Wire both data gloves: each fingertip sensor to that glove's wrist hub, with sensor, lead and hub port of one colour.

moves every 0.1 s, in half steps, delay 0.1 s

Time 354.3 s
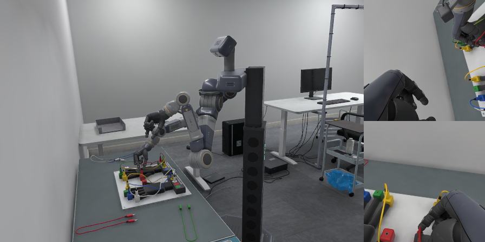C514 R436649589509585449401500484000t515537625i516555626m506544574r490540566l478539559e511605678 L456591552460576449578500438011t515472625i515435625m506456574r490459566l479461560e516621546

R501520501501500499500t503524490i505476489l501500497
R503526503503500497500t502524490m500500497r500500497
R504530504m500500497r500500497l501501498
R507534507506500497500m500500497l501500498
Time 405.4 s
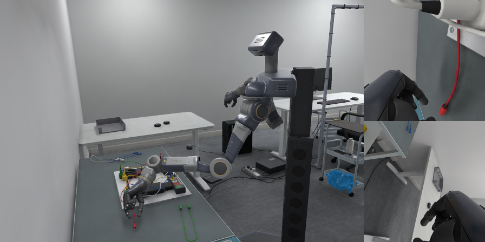C514 R578591711503577564400500504011t515528624i515565625m506544574r490540566l479539560e646612678 L442658493516568428598500521011t515472624i515435625m506456574r490460566l479461560e536620518

hold
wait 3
L501498501
hold
hold
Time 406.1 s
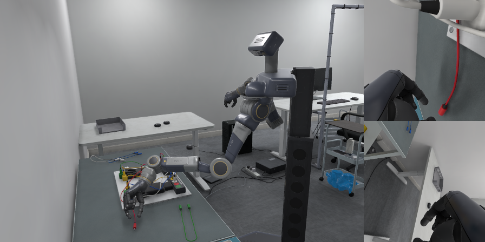C514 R578591711503577564400500504011t515528624i515565625m506544574r490540566l479539560e646612678 L442658493516568429598500521011t515472624i515435625m506456574r490460566l479461560e536620518

hold
L502510493500504503500t500497500i500502500
L503522489498510504500t501491498i501509498m500500498r500500498l500500499
L505528488500510503500t500496499i500503499m499500500r500500499l500501500
L503528489500508503500t501490497i502510497m500500498r500500498l500500498
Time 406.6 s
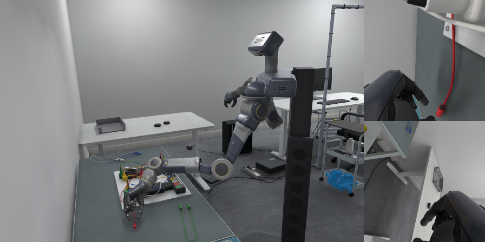C514 R578591711503577564400500504011t515528624i515565625m506544574r490540566l479539560e646612678 L442661492512568428598502518007t515469624i515437625m506456574r490460566l479461559e538622517

L502524493t499504501i499496501m500500501r500500501l500500501
L503520497500502500500t500505502m500500501
L503514500t500508502
L501510499
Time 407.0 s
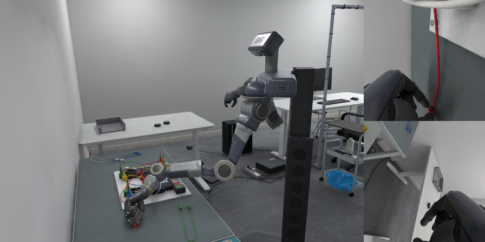C514 R578591711503577564400500504011t515528624i515565625m506544574r490540566l479539560e646612678 L442666490509568427599503514005t515467624i516439625m506456574r490460566l479461559e541623517

L501508499
hold
Li500498501
Lt503503501
Lt502498501i500501501
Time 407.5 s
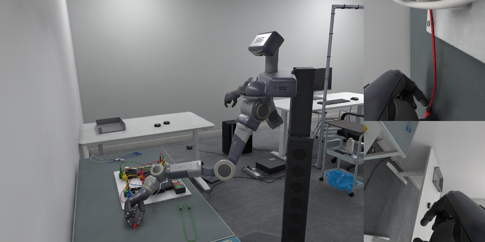C514 R578591711503577564400500504011t515528624i515565625m506544574r490540566l479539560e646612678 L442667491508568427599503514007t513469624i515438625m506456574r490460566l479461560e540623517

L506510497t502497501i501503501
L509514498t502496500i501504500
Lt502494500i501506500
Lt502493499i501508499
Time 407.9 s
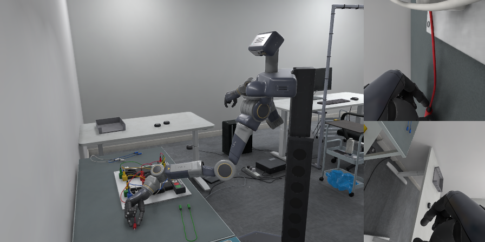C514 R578591711503577564400500504011t515528624i515565625m506544574r490540566l479539560e646612678 L442667491507567427599504513005t513468625i515438626m506456574r490460566l479461560e541623517

Lt502494500i501509499
Li501510499
Lt502494498i502511497r500500499l500500499
Lt503488496i503516494m500500497r500500497l500500497
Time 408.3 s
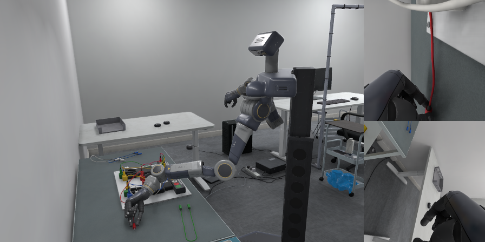C514 R578592712503577564400500504011t515528624i515565625m506544574r490540566l479539560e646612678 L442666491507567426599504513000t514464625i515441627m506456574r490460566l479461560e541623517

Lt503484494i504521492l501500497
Lm500500497r500500497
L509514498i504522492m500500497r500500497l501499497
L511502501t502485495m500500497r500500497
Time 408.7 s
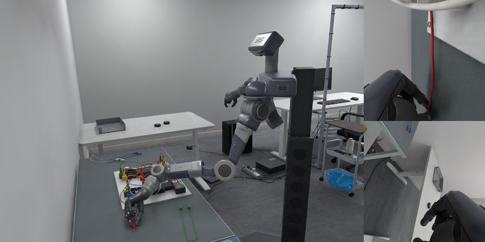C514 R578591711503577564400500504011t515528624i515565625m506544574r490540566l479539560e646612678 L442666491507567426599504513000t514462624i516441627m506456571r490460563l479461557e541623517

L515488508m500500497r500500497l500500498
L521466524509500498500m500500497r500500497l500500498
L526446541511500501500t503486495i500517493m500500497l500500498
L535442560517500501500t505487496i500515495m500500497r500499497l500499498
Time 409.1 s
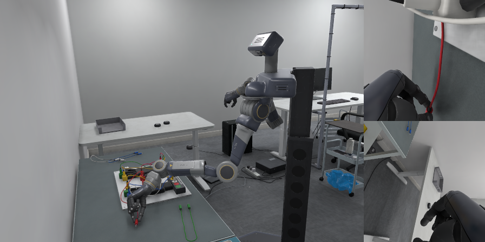C514 R577591711503577564400500504011t515528624i515565625m506544574r490540566l479539560e646612678 L445662495508570429599503514000t512463624i518443627m506456567r491460559l479460554e543624517

L543446575521498503500t505485495i501516494m500500497l500499498
L545452580523498501500t505482494i503517494e516510512
L546458585523500501500t504481493i503518493m500499498r499499499l500499499e512508511
L548462586523500501500t504482494
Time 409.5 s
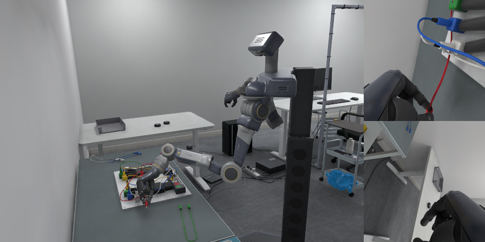C514 R578591711503577564400500504011t515528624i515565625m506544574r490540566l479539560e646612678 L454651512506581441599502514000t514464625i516443626m506456564r491459557l478459551e548627520

L548464586524500503500r499498499
L548468586524500503500
L549472588523498501500
L549474588524498500500
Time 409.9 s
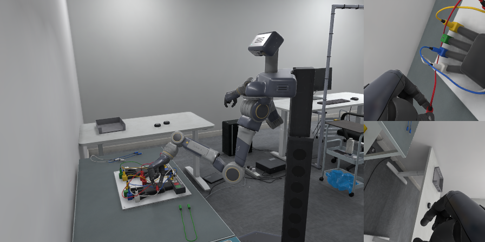C514 R578591711503577564400500504011t515528624i515565625m506544574r490540566l479539560e646612678 L463644529504589454599502514000t515464625i516444626m506455563r490458556l478458551e551630524

L549476588523500501500
L549478588524500503500
L549480588524500503500t500485494i503515494
L549482588523500501500t499486495i502514495e494500514
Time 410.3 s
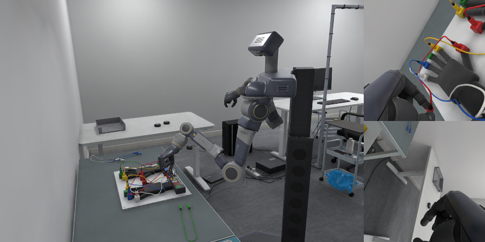C514 R578591711503577564400500504011t515528624i515565625m506544574r490540566l479539560e646612678 L475639552503596473599501515000t517464625i516443626m506455563r490457556l478458551e552631529

L550484589523500501500t499485495i503516494e492498512
L550484589524500503500i504521492
L553484592525500501500t496489496i504524491
L552486591524500503500t499491496
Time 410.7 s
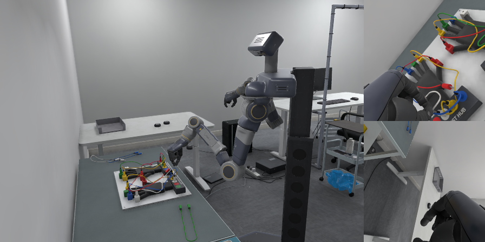C514 R578591711503577564400500504011t515528624i515565625m506544574r490540566l479539560e646612678 L486636573501600490599501515000t517456623i517447625m506455563r490457556l478458551e552631532

L549488588522500504500i503515494
L539492570518500502500i503515494
L518498532
L504500504
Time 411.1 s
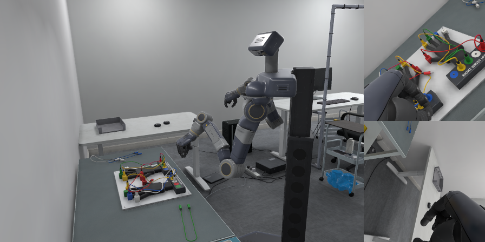C514 R578591711503577564400500504011t515528624i515565625m506544574r490540566l479539560e646612678 L495633591499600505599501516000t517456622i518447625m506455563r490457556l478458551e551631537

hold
Lt500494498i501512496m500499499r500499499l500499499
L501490499t499498499i500507497m500500501r500499500l500500501
L501480499t498507500i499498499m500501505r500501504l500500503
L501464499t498514501i499488500m500501508r500503509l501503507
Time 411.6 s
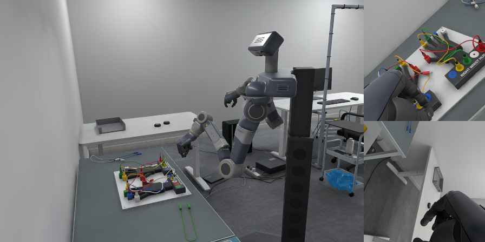C514 R578591711503577564400500504011t515528624i515565625m506544574r490540566l479539560e646612678 L495633591499600505599500516000t517457623i518447626m506455562r490457555l478458551e551630538

L500448497t498514501i498486501m500501509r500502506l501503507
L500446497i498489501e470484529
L501458499m500501504r500500502e499496547
L500464500m500500502l500500501e527504567
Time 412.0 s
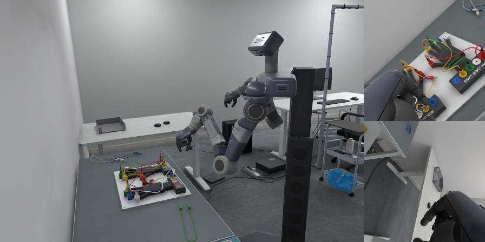C514 R578591711503577564400500504011t515528624i515565625m506544574r490540566l479539560e646612678 L495623591499600505599500516011t515471624i516435626m506456572r490459563l479461558e544627542

L503476497r500500502e536504564
L504492496r500500502e524504532
Lt500499501
L499498496
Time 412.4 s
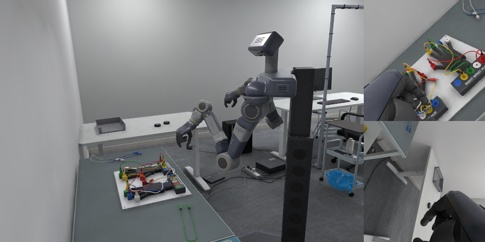C514 R578592712503577564400500504011t515528624i515565625m506544574r490540566l479539560e646612678 L496618591499600505599500515013t515473624i515433626m506456574r490460565l478461559e550628553

hold
hold
L499498496
L496496490500502500500
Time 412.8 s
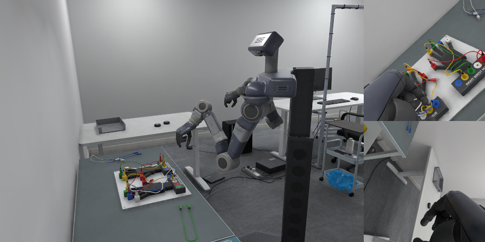C514 R578591711503577564400500504011t515528624i515565625m506544574r490540566l479539560e646612678 L495618591499600505599500516012t515472625i515433626m506456574r490460566l478461559e550628553

L491494484500504500500
L487492479500504500500e489496488
L484490476500506500500e484496482
L482486468500508503500e483496481
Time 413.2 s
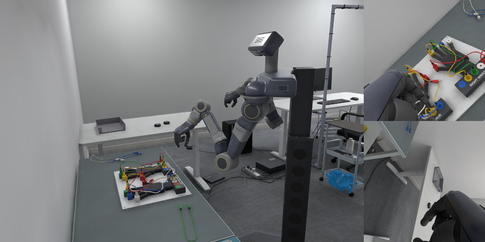C514 R578591711503577564400500504011t515528624i515565625m506544574r490540566l479539560e646612678 L493616587499600505599500513012t515472625i515433626m506456574r490460566l478461559e548628552

L479484462498510504500e483498478
L477482456497512503500e480496475
L476478452497512503500e479494471
L476478446497512505500e481494464
